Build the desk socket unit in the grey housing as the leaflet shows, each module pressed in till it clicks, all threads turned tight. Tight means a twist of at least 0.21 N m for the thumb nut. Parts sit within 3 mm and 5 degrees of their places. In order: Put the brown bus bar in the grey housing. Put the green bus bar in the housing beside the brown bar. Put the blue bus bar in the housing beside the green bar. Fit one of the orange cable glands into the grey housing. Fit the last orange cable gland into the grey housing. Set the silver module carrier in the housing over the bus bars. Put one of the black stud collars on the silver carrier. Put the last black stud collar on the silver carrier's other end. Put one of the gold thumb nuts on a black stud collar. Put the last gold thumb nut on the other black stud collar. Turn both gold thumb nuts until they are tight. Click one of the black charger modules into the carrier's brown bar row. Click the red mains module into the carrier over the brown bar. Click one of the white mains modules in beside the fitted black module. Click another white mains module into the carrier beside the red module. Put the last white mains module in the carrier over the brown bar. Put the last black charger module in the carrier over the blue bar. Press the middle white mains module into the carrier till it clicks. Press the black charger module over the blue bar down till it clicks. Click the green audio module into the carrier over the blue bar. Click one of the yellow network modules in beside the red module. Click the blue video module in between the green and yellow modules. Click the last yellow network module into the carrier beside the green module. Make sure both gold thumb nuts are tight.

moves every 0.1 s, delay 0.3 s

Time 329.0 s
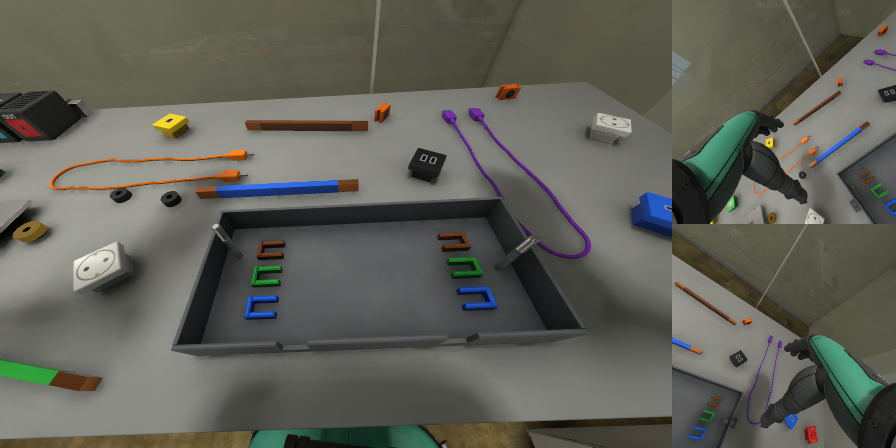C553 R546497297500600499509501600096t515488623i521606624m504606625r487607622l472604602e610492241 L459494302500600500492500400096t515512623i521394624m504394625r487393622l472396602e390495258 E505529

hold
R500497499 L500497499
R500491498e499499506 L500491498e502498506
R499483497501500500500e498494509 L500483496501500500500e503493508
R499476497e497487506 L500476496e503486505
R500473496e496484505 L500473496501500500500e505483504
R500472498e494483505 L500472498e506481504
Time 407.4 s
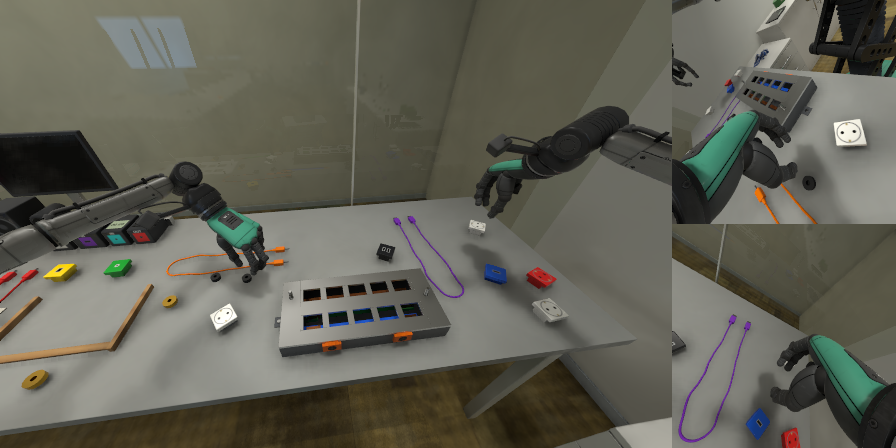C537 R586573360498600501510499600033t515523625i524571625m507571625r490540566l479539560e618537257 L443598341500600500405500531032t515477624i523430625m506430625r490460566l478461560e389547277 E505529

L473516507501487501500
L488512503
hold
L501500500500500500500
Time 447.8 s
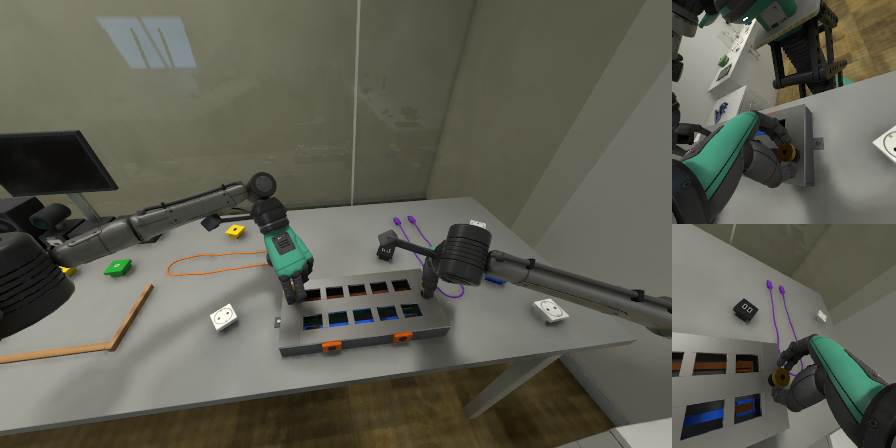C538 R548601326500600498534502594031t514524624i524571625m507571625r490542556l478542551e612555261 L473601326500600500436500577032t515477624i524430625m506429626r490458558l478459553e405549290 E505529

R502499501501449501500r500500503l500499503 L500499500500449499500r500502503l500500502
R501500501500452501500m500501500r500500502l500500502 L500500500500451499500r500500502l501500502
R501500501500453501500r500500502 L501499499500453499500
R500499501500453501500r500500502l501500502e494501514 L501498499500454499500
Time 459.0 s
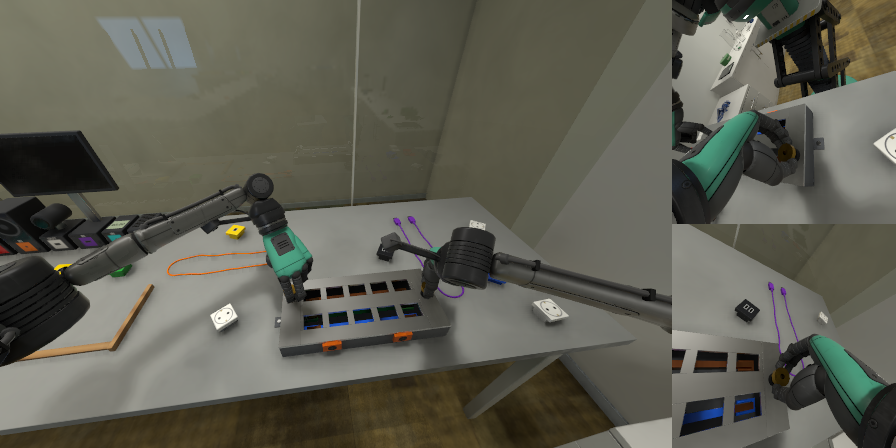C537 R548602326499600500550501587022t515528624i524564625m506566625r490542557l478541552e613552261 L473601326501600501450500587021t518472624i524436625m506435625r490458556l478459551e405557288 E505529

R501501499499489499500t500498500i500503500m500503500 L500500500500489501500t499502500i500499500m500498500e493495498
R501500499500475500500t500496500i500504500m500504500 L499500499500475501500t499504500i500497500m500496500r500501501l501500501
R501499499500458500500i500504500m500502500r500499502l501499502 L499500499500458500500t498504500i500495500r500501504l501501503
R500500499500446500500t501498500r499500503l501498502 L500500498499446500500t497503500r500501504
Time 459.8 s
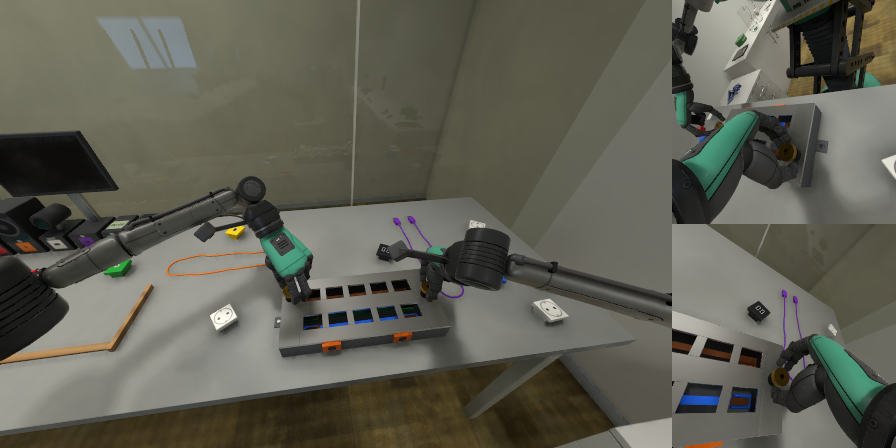C537 R548602326500600499514501599034t514523624i524571625m506571625r490541559l479540553e616551257 L473601326500600500421500561034t516478624i524428625m506430625r490460561l479461555e401556286 E505529

R501499501501453501500 L501499499500453499500r500500502
R501500501500454501500r500500502 L501500499500454499500r500500502l500500501
R501499501500454501500r500500502l500500502 L501499499500454499500l500500501
R500499501500452501500 L500500499499454499500
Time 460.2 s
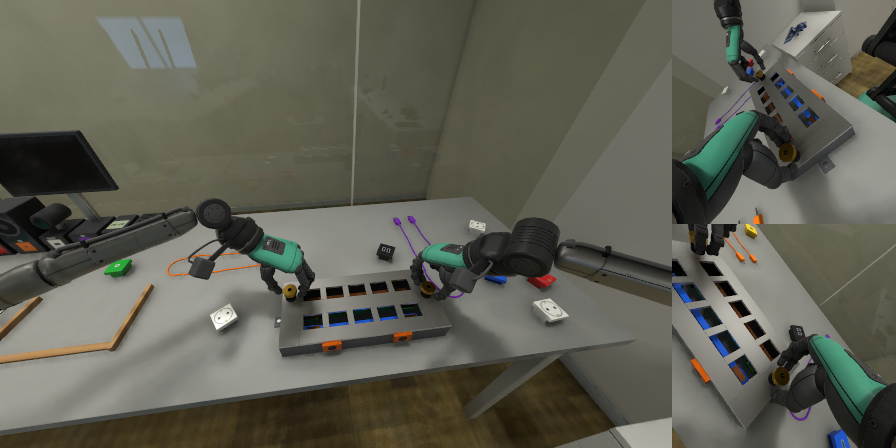C537 R548602326501600499444501583034t515522624i524571625m506571625r490540562l478539556e622544247 L473601326500600500400500492033t515478624i524429625m506430625r491460564l479461559e387553273 E505529

R500499501500450501500r500500502 L501500499499451499500e502515496
R499500501500448501500r500500502l501500501 L501500500499448500500
R499500500500444500500e472506540 L501500501500443500500e520531515
R499499500500442500500t500502500i500497500m500497500 L500499502500442500500t500498500i500503500m501503500
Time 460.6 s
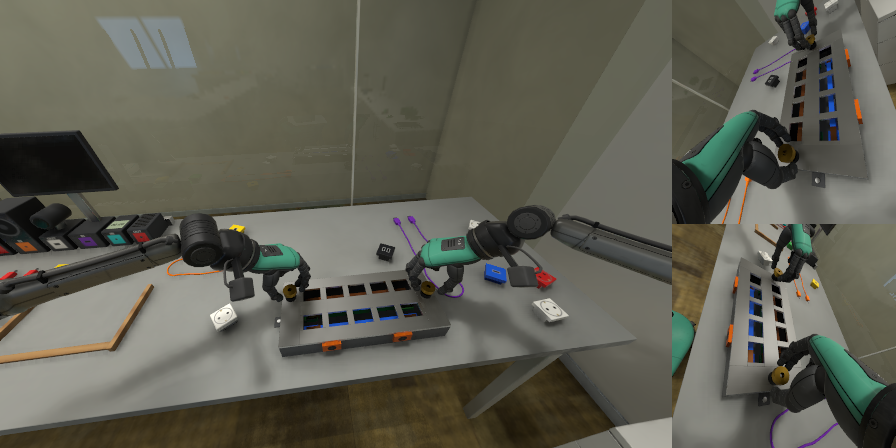C537 R549601326500600499405500531034t515522624i524571625m506571625r491540564l478539559e620546252 L473601326501600500426500433033t515478624i524429625m506430625r491460565l479461560e382551266 E505529

R500499501500450500500t500504500i500495500m500495500 L500499501500449500500t500496500i500505500m501505500
R500500500500463500500t500504500i500495500m500495500 L500499500500462501500i500505500m500505500
R500500500500479499500t500504500i500496500m500496500 L500500499500479501500t500496501i500504500
Rt500501500i500499500m500499500 L500500499t500501500i499500500m500502499
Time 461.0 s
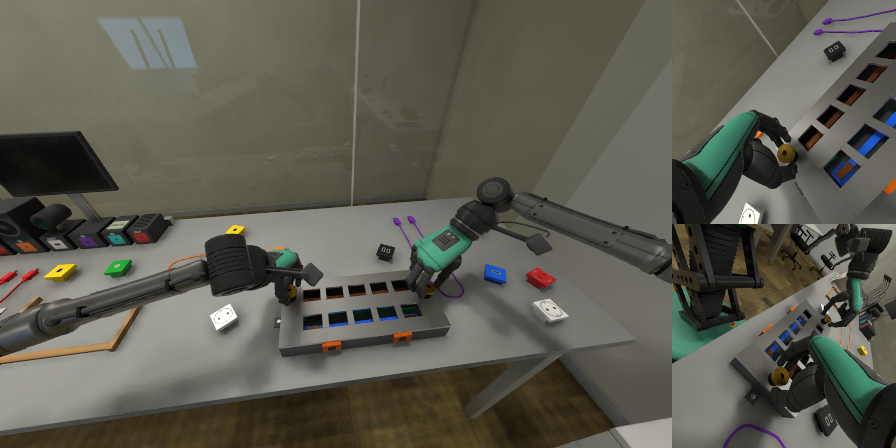C537 R548601326499600500411499455031t515523624i524570625m506569625r491540566l479539559e610549266 L473601326502600500494500400031t515477624i524431625m506431626r491460565l479461560e389562270 E505529

Rt501508498i499495498m500496498r500500499l500500499 Lt501488497i499506498m500507497r500500499l500500499
Rt502521493i499488496m499490495r499500497l500500498 L500500500499500501500t502478493i498511497m500512495r500500497l501500497
Rt504531487i498483494m499484493l500500497 Lt503474491i498513496m499514494
Rt504531487i498482494r500500497 Lt503474491i498513496m499514495r500500497l501499497
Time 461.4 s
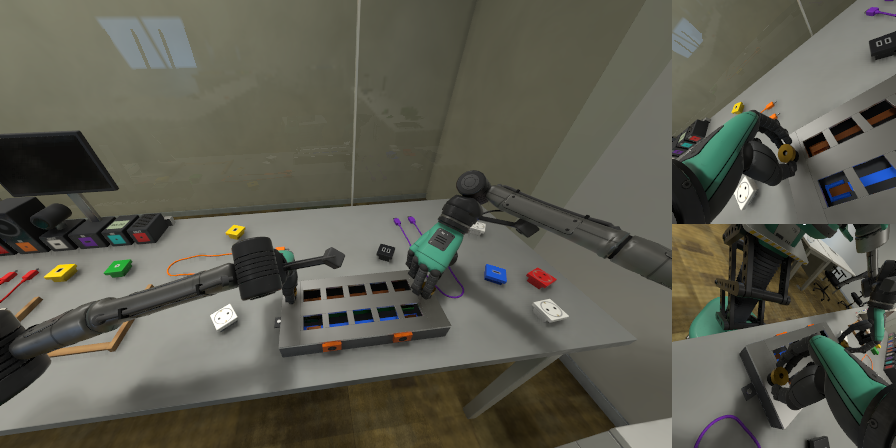C537 R548602326499600499425499434025t515527624i524567626m506566626r491540566l479539559e603550273 L473601326501600501520501402026t515474624i524434625m506434626r491460565l479461560e397567276 E505529

R501499499500502500500t504532487i497481494m500485494r500500497l501501498 L500499499500502500500t503472490i498514496m499514495r500500497l501500498
R501499499500512500500t504534485i497480493m500484493l501501498e509497492 L500499499500512500500l500500498
R501499499500525500500t504532486i497481493m500485493r500500497l501501498 L500500499500525500500r499500497l500500498
R502499499500542500500t504527490i498485495m499488495l500500498 L500500499500542500500t503476492i499512496m500512495l500500498
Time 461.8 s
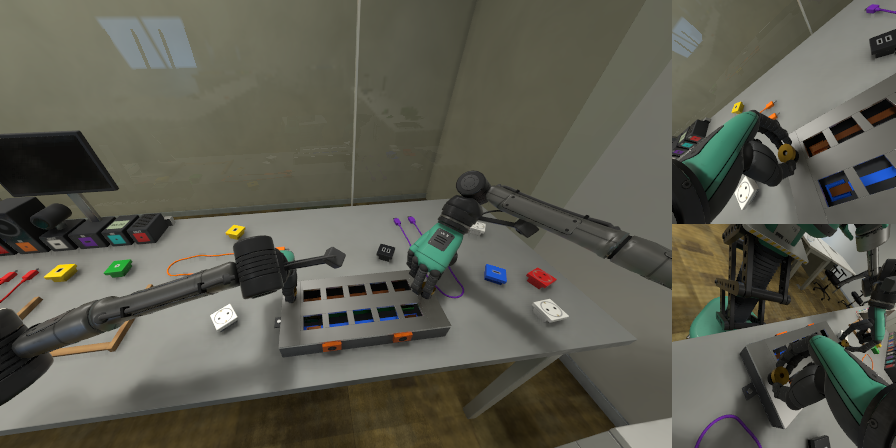C537 R548602326499600499425499434020t515530623i524566625m506563624r490540562l479539556e603550273 L473601326501600500520500402021t515472624i523436625m506436625r491460562l479460556e397567276 E505529

R502499499500554500500t505521492i498488496m499490496r500501497l500500498e534496461 L500500498500554500500t502480494i499509497m500509496r500499497l500499498
R502499499500557500500t505517494i498490497m499492497l500500498 L500500499501556500500t501484495i499508497m500508497r500499498l500499498e474472479
R501499499500554500500t505513496i498492498m500494498r500501498l500501498 L500500499501553500500t501488497i499506498m500506498l500499498
R501499499501551500500t505512497r500501498 L500500500501550499500t500489497i500505499r500499499
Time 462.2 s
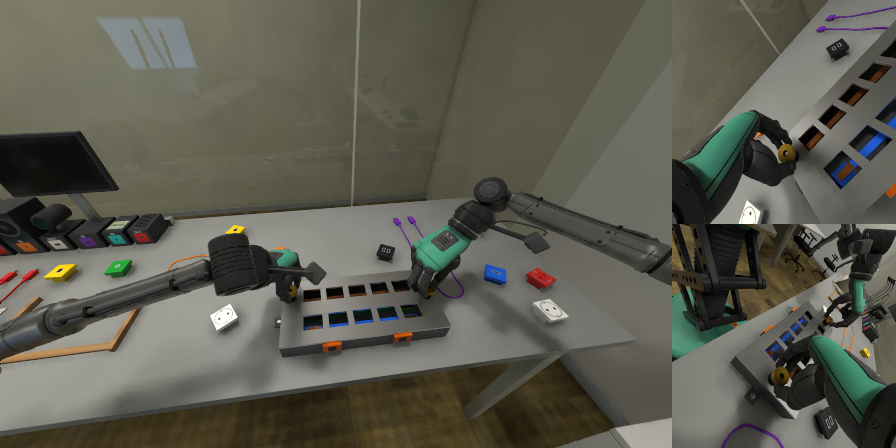C537 R548602326500600499404499471020t513530623i525565625m506564625r490540559l479540554e609549267 L473602326500600500477500403021t515472624i523436625m506436625r490460559l479460554e390563271 E505529

R501499499501549501500l500501499 L500500500500548499500t501486496i499508498m500507497l500499499
R500499498501547501500t504515496i498490497m500493497r499501499 L499500501500546500500t501478493i499511497m500510496r500498499
R500500498500547501500t504519494i498488496m500491496r499502499 L500500501500546500500t501476492i498512496m500511495
R500499499500547500500t504521493i497486496m500490496 L500500501501547500500t501474491i498513496m500512495e518507522
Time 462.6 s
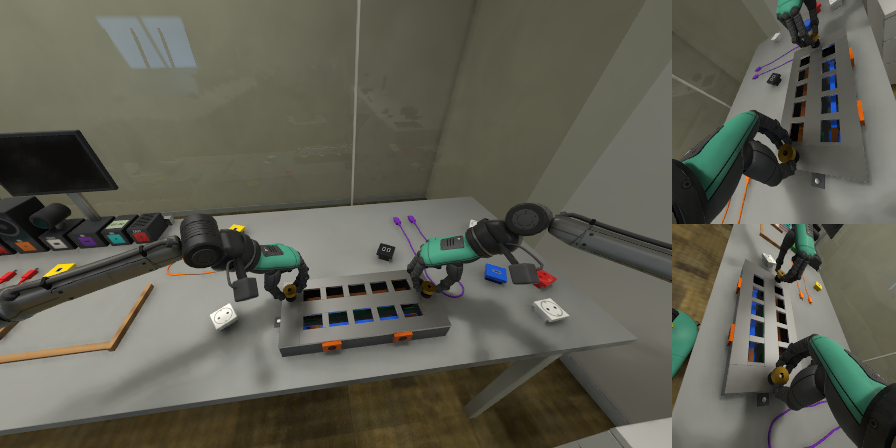C537 R549601326500600499410501543021t514529623i524566625m506564625r490542556l478541552e620546252 L473601326500600500418500443022t515473624i524436625m506436625r490459557l478459552e383554265 E505529

R499499499500548500500t504522492m500489496r500501500 L500500501501548500500
R499499499500551500500t505524491i497485495 L500500501501551500500
R499499499501555500500 L500501501500555501500t501477492i498512496m499510496
R499499500501559499500t504522492 L501501501500559501500t500480494i499510497m499509497e540499537
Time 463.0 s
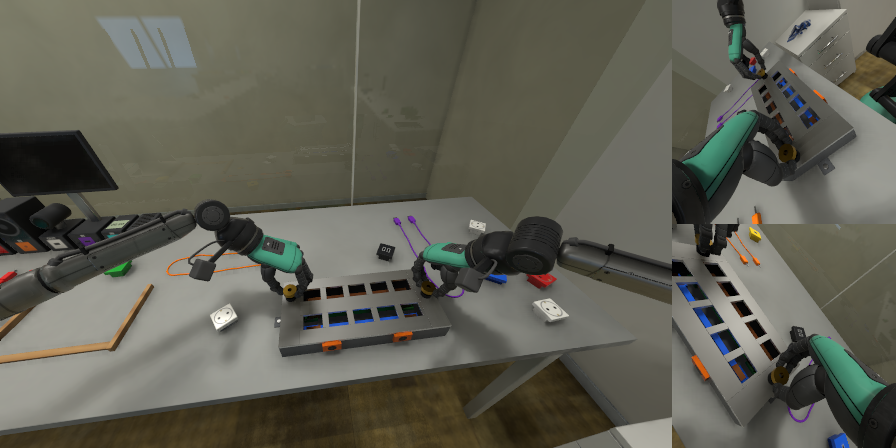C537 R549602326500600498455501589020t514530624i524566625m506564625r490543556l478542551e622545247 L473601326501600500400501505021t516472624i524436625m507436625r490457556l478458551e388556272 E505529

R498499500500560499500t503517495i499488497m499492497 L501501501501560501500t500485496i499508498m499507498
R499499501500552500500t501507498i500496499m500497499e469512540 L501500501501551501500t500494498i500503499m500502499
R499499501501539500500t501500500i500501500m500501500 L501500501500539501500t500501500i499500500m501499500e528492519
R499499500501523499500t501500500i499502500m501502500 L500500500500523502500t499501500i499499500m501498500
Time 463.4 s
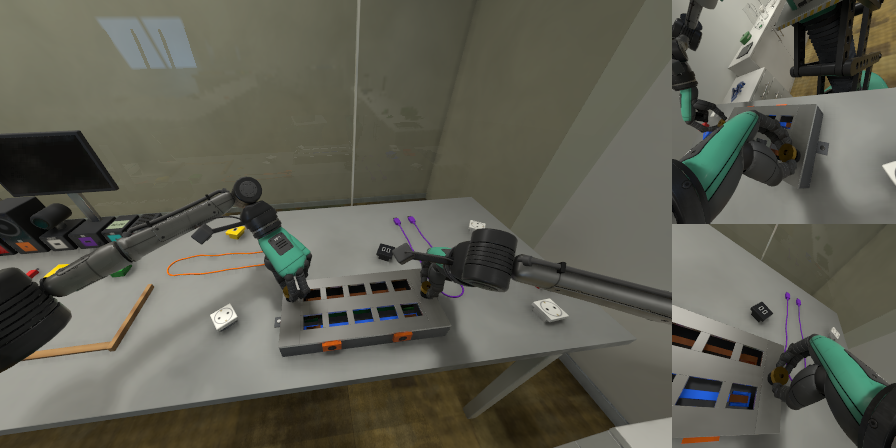C537 R549602326499600499530501595020t515529624i523566625m506563625r490543556l478542551e617549256 L473601326501600500432501574021t516472624i524436625m506436625r490457556l478458551e401559285 E505529

R499499500500508499500t501500500i499503500m500502500 L499500500501508502500t499502500i499499500m500498500
R499499500499491500500t501499500i500503500m500502500 L499501500501491501500t499502500i500499500m500497500e492495497
R500499500500476500500t501497499i500504500m500504500 L499500500500476500500t500504500i500497500m500496500
R500500500500460500500i500502500m500503500 L499500500500459500500t500503500
